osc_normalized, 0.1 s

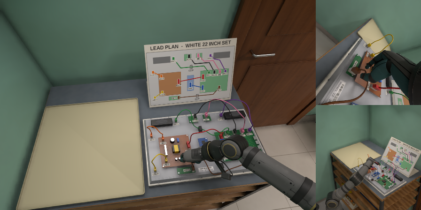R 532 185 902, 16 0 -99, 18 98 2, 9, tips 13 24 105, 13 55 105, 5 36 62. Base. Camera 305 331 1601, 58 -7 -81, -12 -99 0

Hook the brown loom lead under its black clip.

[-0.016, -0.007, 0.054, 0.007, 0.012, -0.055, 0.79, 0.000, 0.000, 0.000, 0.000, 0.000, 0.000, 0.000, 0.000, 0.000, 0.000, 0.000, 0.000]
